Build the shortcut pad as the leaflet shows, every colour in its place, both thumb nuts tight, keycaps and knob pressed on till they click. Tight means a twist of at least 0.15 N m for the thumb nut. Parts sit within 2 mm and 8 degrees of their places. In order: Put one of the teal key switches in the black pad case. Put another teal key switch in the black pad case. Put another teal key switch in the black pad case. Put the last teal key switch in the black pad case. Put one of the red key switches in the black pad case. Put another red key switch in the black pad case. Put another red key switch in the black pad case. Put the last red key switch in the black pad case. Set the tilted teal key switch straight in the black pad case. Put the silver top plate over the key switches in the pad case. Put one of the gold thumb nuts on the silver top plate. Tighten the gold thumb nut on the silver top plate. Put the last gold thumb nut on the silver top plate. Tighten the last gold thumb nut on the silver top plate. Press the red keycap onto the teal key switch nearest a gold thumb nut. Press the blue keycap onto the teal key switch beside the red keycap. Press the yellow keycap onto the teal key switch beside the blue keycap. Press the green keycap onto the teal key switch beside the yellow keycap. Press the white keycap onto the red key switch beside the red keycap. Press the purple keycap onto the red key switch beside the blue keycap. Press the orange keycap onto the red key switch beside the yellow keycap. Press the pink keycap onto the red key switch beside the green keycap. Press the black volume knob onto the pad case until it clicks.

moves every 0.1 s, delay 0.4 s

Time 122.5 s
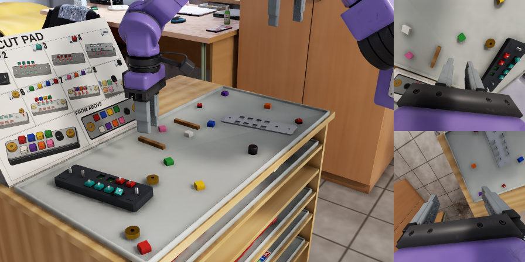C527 R565560541500600500422500437094e646521557 L477598453499600500466500406028e541489446

L526501567501492500500
L525501567501492500500
L525502567501492500500
L525503567500492500500
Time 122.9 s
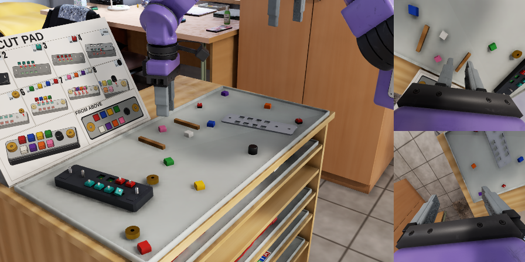C527 R565560541500600500422500437094e646521557 L485598474500600499475499403028e548491458

L525507567500492500500e509520521
L525511566500492500500e502522518
L522517561501493500500e496524515
L520522554501493500500e493526515
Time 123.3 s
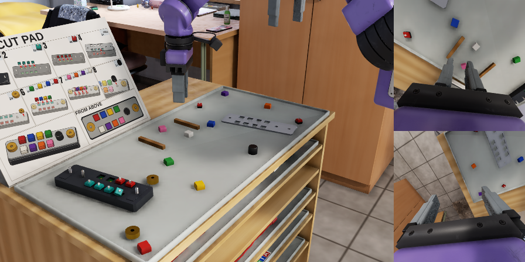C527 R565560541500600500422500437094e646521557 L493598496500600500483499401028e555495467

L514525538501495500500e491524511
L508525523501496500500
L503518510
L501510504
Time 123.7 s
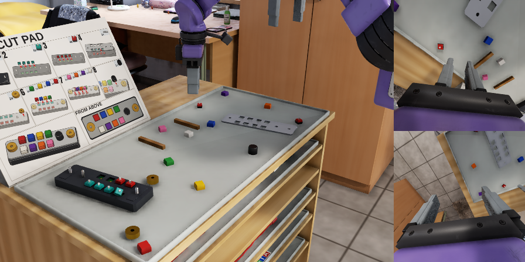C527 R565560541500600500422500437094e646522557 L501601517500600499492499400028e557501474

hold
hold
hold
L499506501500499500500
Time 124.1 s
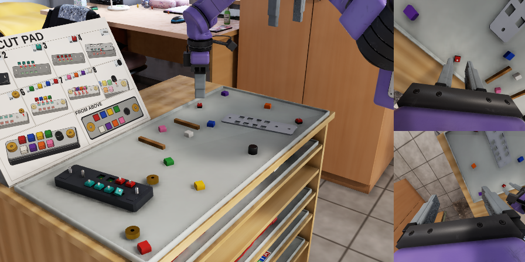C527 R565560541500600500422500437094e646522557 L505609527500600499497499400028e555509477

L498513502
L498518502
L499518501
L499512501
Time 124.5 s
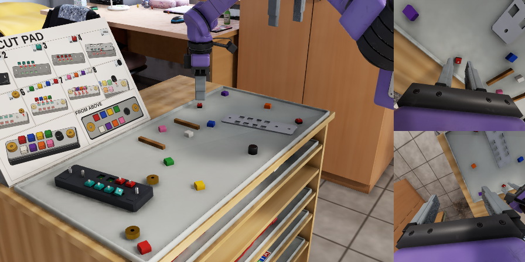C527 R565560541500600500422500437094e646522557 L505610527500600500498500400028e555509477

L500506500
hold
hold
L500500500500500500472
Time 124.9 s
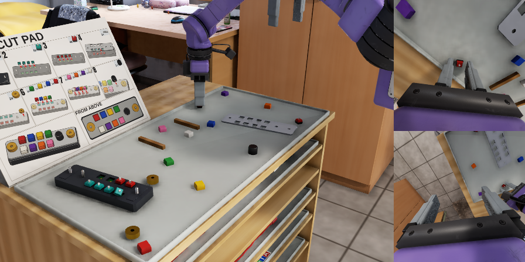C527 R565560541500600500422500437094e646522557 L505615528500600500498500400028e554513478

L500500500
hold
hold
hold
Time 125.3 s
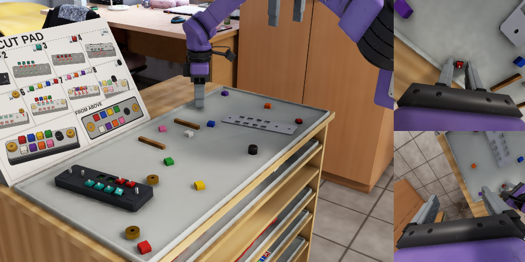C527 R565560541500600500422500437094e646522557 L505616528500600500498500400026e553514479

hold
L500490499
L499478497500501500500
L495465487500503500500
L490459475500505500500
L483462458500506500500
L478470446500507500500
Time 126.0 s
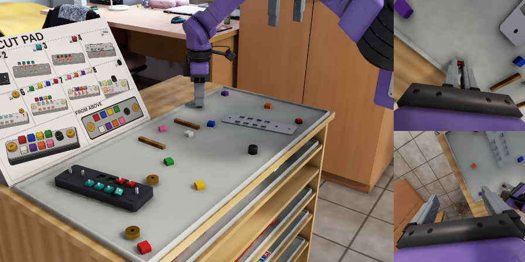C527 R565560541500600500422500437094e646522557 L504615528500600500498500400012e553513479

L474479437500508499500
L472486433499509499500
L472492431499509499500
L471496430499508500500
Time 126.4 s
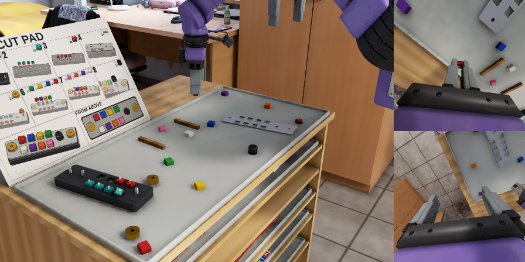C527 R565560541500600500422500437094e646522557 L501603520499600500493500400012e554504474

L472498430500508500500
L472499430500508500500
L472500430500508500500
L472501431499508500500
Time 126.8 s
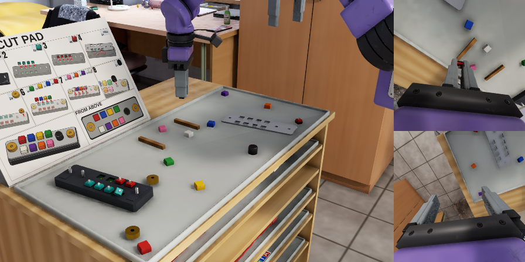C527 R565560541500600500422500437094e646522557 L492598499500600500484500401012e549494463

L472500431499508500500
L472501431499508500500
L471500431499508501500
L471502431500508501500e483504464
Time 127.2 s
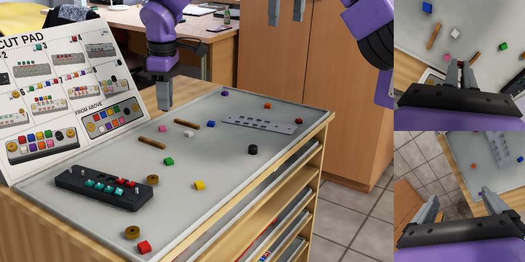C527 R565560541500600500422500437094e646522557 L482598476500600501475501403012e542490450

L471503431500508500500
L472506431499508500500
L473510434499508500500
L476514440499508501500
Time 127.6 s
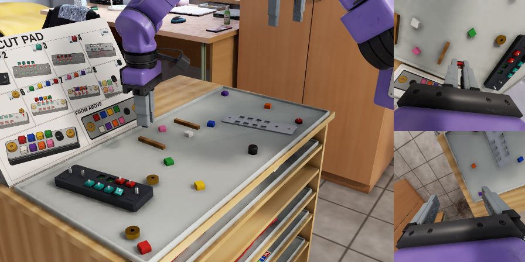C527 R565560541500600500422500437094e646522557 L472598454500600500466500406012e536490438

L482518455500506501500
L488520471500504501500
L494515486
hold
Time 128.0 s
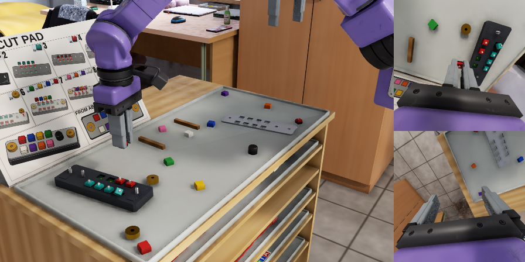C527 R565560541500600500422500437094e646522557 L463600432500600500458500409012e530493426

L500503499
hold
hold
hold
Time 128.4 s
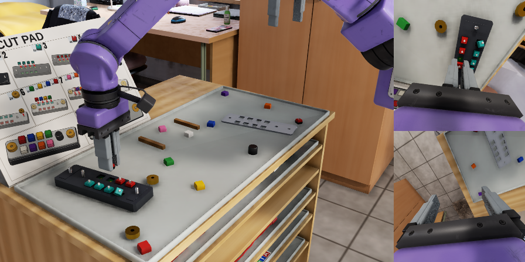C527 R565560541500600500422500437094e646522557 L459606423500600500454500411012e525498419

L499505500500501500500
L499511500
L500514500
L500514500500501500500
L500512500
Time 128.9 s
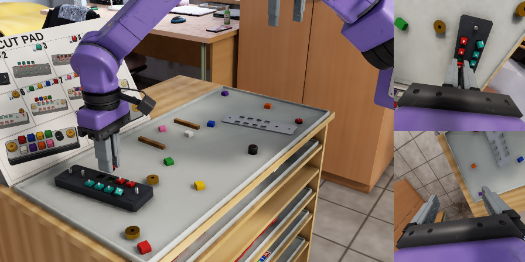C527 R565560541500600500422500437094e646521557 L459606423500600500454500411012e525499419

L500510500
hold
hold
hold
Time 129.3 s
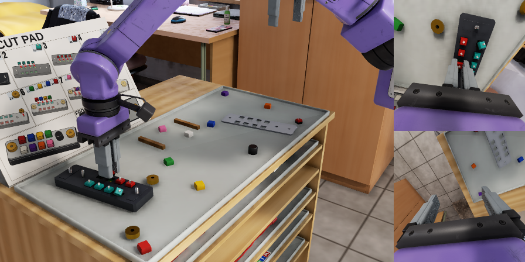C527 R565560541500600500422500437094e646521557 L459610423500600500453500412012e523501419

L501501500500500500515
L501501500500500500509
L500501500
hold
